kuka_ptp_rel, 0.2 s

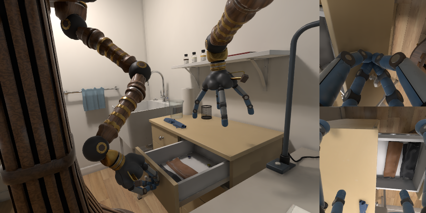R joints 71 81 -110 124 66 -76 -77, 547 -332 326, 10 0 -99, -70 71 -7, 195, tips 0 -110 178, 110 0 178, 0 110 178, -110 0 178. L joints -44 57 -124 83 -146 95 18, 243 -244 71, 68 0 -74, -52 -71 -48, 1, tips 0 10 179, 13 0 179, 0 -10 180, -12 0 179. Torso joints 462. Base. Camera 0 -781 494, 48 86 -18, 86 -50 -7

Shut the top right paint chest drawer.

L: PTP_REL {A1 -0.27, A2 -0.22, A3 -0.50, A4 -1.35, A5 -0.30, A6 -0.28, A7 -0.10}
L: GRIP(0.0)
